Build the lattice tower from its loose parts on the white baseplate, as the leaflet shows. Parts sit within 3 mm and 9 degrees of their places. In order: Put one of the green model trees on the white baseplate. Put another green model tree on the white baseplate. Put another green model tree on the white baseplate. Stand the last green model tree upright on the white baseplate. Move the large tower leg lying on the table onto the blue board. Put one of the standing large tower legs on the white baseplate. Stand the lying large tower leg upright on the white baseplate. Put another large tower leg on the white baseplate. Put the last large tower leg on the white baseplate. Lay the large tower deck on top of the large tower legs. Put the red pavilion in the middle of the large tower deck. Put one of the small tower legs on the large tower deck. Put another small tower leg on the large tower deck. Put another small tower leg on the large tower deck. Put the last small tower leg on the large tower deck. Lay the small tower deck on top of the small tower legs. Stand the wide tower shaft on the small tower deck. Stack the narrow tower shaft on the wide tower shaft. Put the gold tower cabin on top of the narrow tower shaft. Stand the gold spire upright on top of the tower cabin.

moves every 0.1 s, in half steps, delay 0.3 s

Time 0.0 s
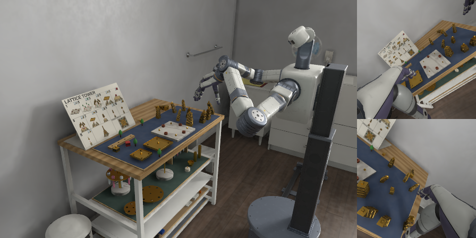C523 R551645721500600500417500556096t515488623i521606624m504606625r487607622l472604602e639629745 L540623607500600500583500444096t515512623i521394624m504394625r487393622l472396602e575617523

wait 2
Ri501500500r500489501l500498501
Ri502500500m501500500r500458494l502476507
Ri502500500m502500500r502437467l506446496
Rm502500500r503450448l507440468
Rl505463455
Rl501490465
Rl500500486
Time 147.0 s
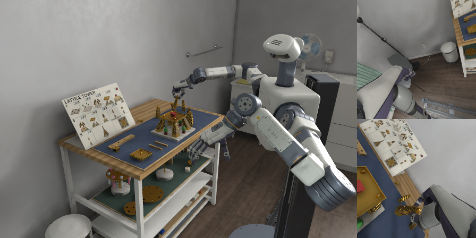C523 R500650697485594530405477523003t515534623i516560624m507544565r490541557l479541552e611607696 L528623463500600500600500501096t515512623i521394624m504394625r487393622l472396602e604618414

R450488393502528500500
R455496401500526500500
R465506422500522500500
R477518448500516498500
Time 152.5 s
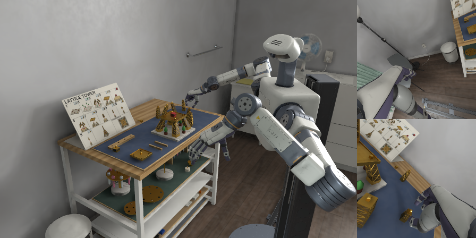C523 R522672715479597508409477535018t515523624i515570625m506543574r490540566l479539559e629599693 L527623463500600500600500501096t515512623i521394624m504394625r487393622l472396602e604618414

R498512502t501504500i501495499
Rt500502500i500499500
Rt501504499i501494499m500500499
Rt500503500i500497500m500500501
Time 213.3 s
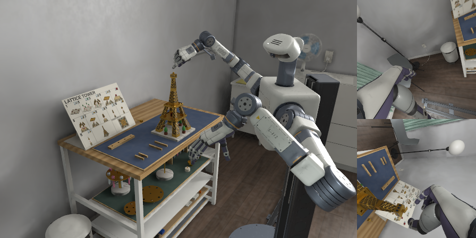C523 R499590658442571540443500418025t515519624i515574625m506543574r490540564l479539559e596600695 L527623463500600500600500501096t515512623i521394624m504394625r487393622l472396602e604618414

hold
B499497504
R500500500 B494490516
B486480534
R506498505500500502500 B478471550
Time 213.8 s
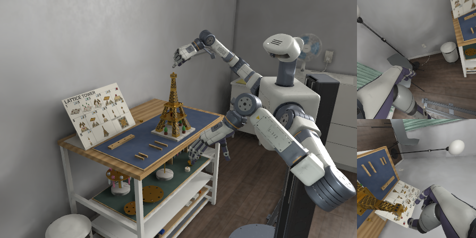C523 R499590658442571540443500418024t515520625i515574625m506543574r490540566l479539559e595600695 L528623463500600500600500501096t515512623i521394624m504394625r487393622l472396602e604618414

B473464562
B468461569
R500502502500500500500 B466463569
B467467565
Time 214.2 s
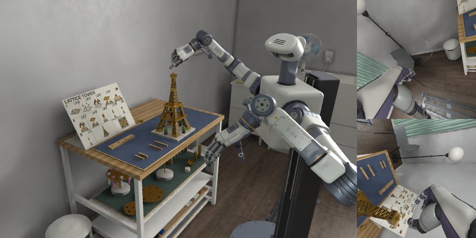C523 R494590652438571534452500412024t515520625i515574625m506543574r490540566l479539559e588600698 L544624461500600500599500512096t515512623i521394624m504394625r487393622l472396602e620618420

B471473555
B478482540
B488491522
hold
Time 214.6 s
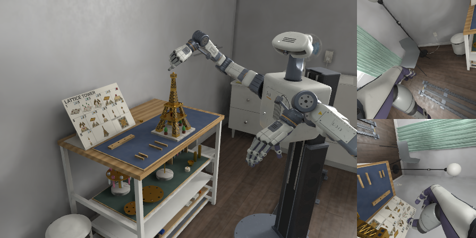C523 R492590641432571522470500405024t515520625i515574625m506543574r490540566l479539559e574600704 L577623464500600500595500531096t515512623i521394624m504394625r487393622l472396602e660618437

hold
hold
hold
R504498504
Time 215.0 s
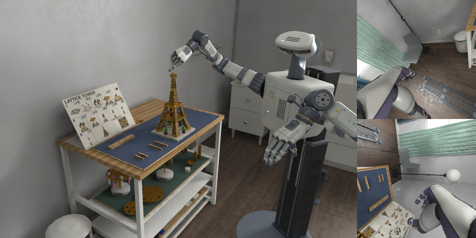C523 R492590637431570518475500403024t515520625i515574625m506543574r490540566l479539559e569600705 L587623465500600500593500536096t515512623i521394624m504394625r487393622l472396602e675618446

hold
hold
hold
hold
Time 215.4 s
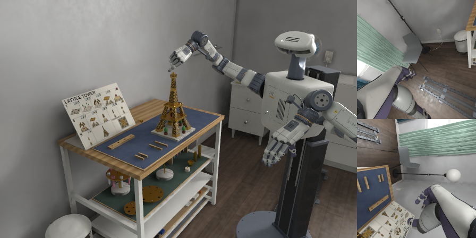C523 R492590637431570518475500403024t515520625i515574625m506543574r490540566l479539559e569600705 L587623465500600500593500536096t515512623i521394624m504394625r487393622l472396602e675618445

hold
R489508515t500504500i500497501
R475516532500502500500
R459528554500504500500i500496500
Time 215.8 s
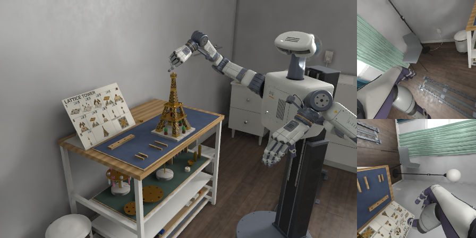C523 R492590637431571518475500403024t515520625i515574625m506543574r490540566l479539559e569600705 L587623464500600500593500536096t515512623i521394624m504394625r487393622l472396602e675618446

R449534570500506500500t500506499i500495499
R442538581500506500500t500501500i500498500
R438540585500506500500
R433542588500506500500t500498500
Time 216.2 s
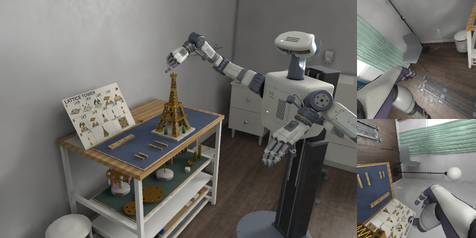C523 R486593644432571519474500404019t515523625i515571625m506543574r490540566l479539559e570602706 L587623464500600500593500536096t515512623i521394624m504394625r487393622l472396602e675618446

R433544588500506500500
R433544588500506500500
R435544588500506500500
R435544588500506500500
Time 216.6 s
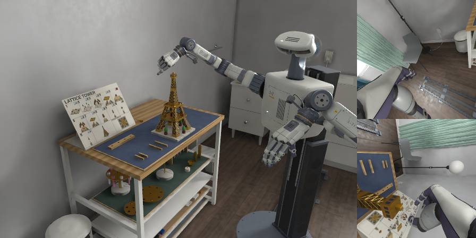C523 R474601661433571521470500405017t515524625i515570626m506543574r490540566l479539559e573604708 L587623464500600500593500536096t515512623i521394624m504394625r487393622l472396602e675618446

R436546586500506500500
R436552584500506500500
R440560579502506500500
R445574573502506500500e475498484
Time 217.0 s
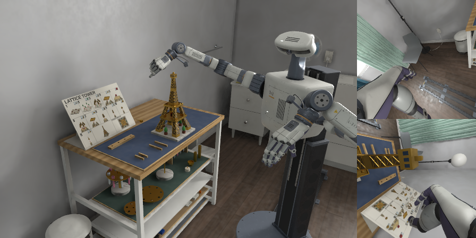C523 R461610678434571524466500406018t515524624i515570626m506543574r490540566l479539559e572605707 L587623464500600500593500536096t515512623i521394624m504394625r487393622l472396602e675618446

R452584562500506500500e477498484
R463594549500506502500
R472606540500506502500
R482614524500506500500
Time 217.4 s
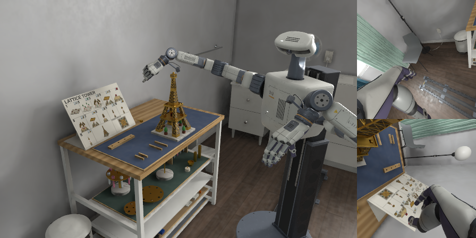C523 R450623693436572526463501407018t515524624i515570626m506543574r490540566l479539559e567605704 L587623464500600500593500536096t515512623i521394624m504394625r487393622l472396602e675618446

R489616513500506500500
R495618506500506500500
R500618502500506500500
R500616498500506500500
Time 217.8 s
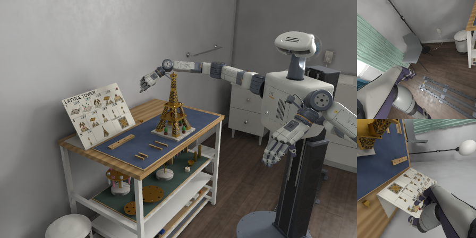C523 R444643700436572528459500409018t515524624i515570626m506543574r490540566l479539559e563607702 L587623465500600500593500536096t515512623i521394624m504394625r487393622l472396602e675618446

R500618498500506500500
R498616498500506500500
R498606502
R494586501500504500500
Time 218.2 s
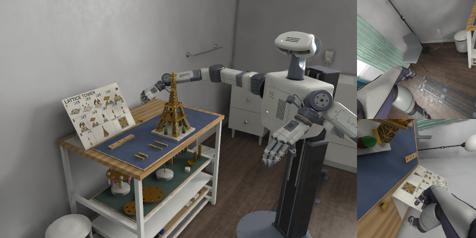C523 R444666700438572531455500411018t515524624i515570626m506543574r490540566l479539559e562612701 L587623464500600500593500536096t515512623i521394624m504394625r487393622l472396602e675618446

R491566505
R492536503
hold
R500500500
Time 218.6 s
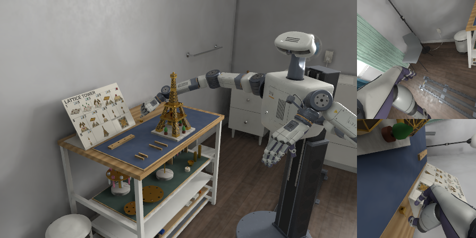C523 R443686701439572533452500412018t515524624i515570626m506543574r490540566l479539559e558620697 L587623464500600500593500536096t515512623i521394624m504394625r487393622l472396602e675618446

hold
hold
R496510502502506500500e498514498
R492520503502510502500
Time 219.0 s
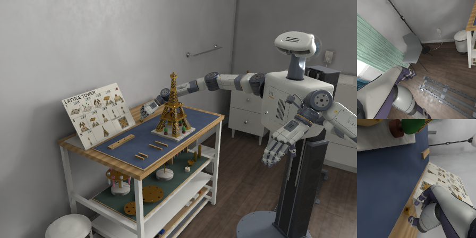C523 R443689701439572533452500412018t515524624i515570626m506543574r490540566l479539559e556624695 L587623464500600500593500536096t515512623i521394624m504394625r487393622l472396602e675618446

R490526503
R489522505t500505500i500495500
R490518503t500505499i500494499
R491516505t500504500i500496500
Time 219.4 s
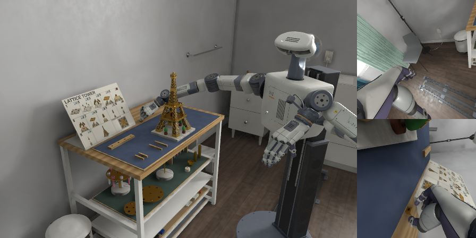C523 R442691702440571536449500414018t515524624i515570626m506543574r490540566l479539559e556626695 L587623464500600500593500536096t515512623i521394624m504394625r487393622l472396602e675618446

R496510504t500505499i500494499r500500499
Rt500500501i500499500r499500500
Ri500501500r499500500
Rt500503500i500496500
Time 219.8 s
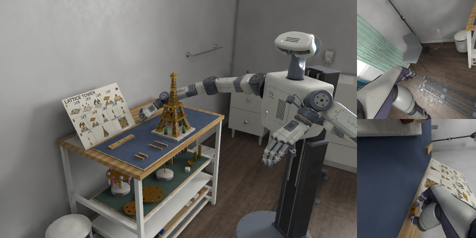C523 R440695703440571536449500414011t515529624i515565625m507543574r490540566l479539559e554629691 L587623464500600500593500536096t515512623i521394624m504394625r487393622l472396602e675618446

Rt500505500i500496500
Rt500506500i500495500r501500500
Rt500502500i500495500
Rt501505498i501494498
Rt501510496i502489496m500500497r500500497l500500498
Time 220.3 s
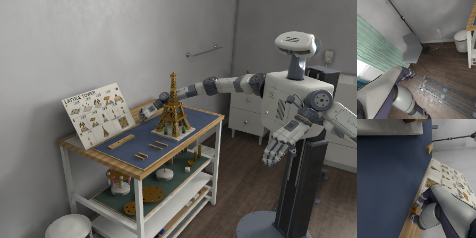C523 R440695703439571536449500414006t515532624i515561626m506543574r489540566l479539559e553630691 L587623464500600500593500536096t515512623i521394624m504394625r487393622l472396602e675618446

R500500500t501508497i501493497l501500497
R500486500t501507498m500500497r500500497e507500507
R500468500m500500497r500500497l501500497e513490513
R502444500m500500497r500500497
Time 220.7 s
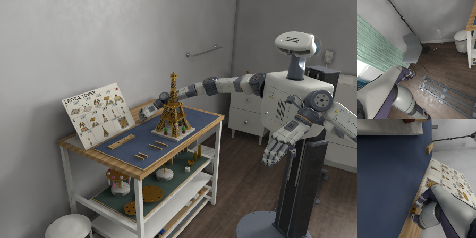C523 R440695703439571536449500414004t515533624i516560625m507543573r490540565l479539559e553630691 L587623464500600500593500536096t515512623i521394624m504394625r487393622l472396602e675618446

R508426503500504500500
R518416506500514500500m500500497r500500497l500501498
R529418509500524500500
R543430512500528500500m500500497r499501498l500501498
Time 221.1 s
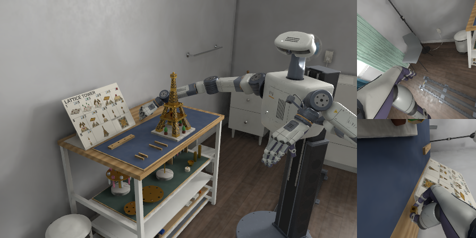C523 R440690703440571536449500414004t515533624i516560625m507544569r491540561l480539555e555628693 L586623465500600500593500536096t515512623i521394624m504394625r487393622l472396602e675618446

R555442517500528500500
R566460520500528500500m500501498l500501499
R574472525498530500500t501508498i501493498m500501498r500501499
R582486528498532500500t501507498l500501499
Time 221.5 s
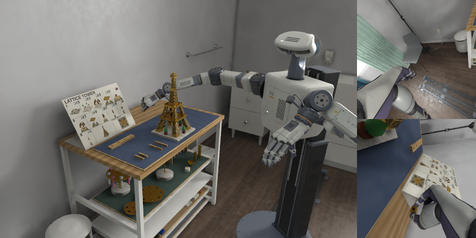C523 R444676704444571543440501420004t515533624i516560625m507544567r491540559l479540553e564616702 L587623464500600500593500536096t515512623i521394624m504394625r487393622l472396602e675618446

R584496530500532500500t501509498i502492498r500501499
R584504528500532500500t501510497i502490497m500500499r500501499
R584508530500532500500t501512497i502488496
R582510530500532500500t501513496i501486495r500501499e557492517
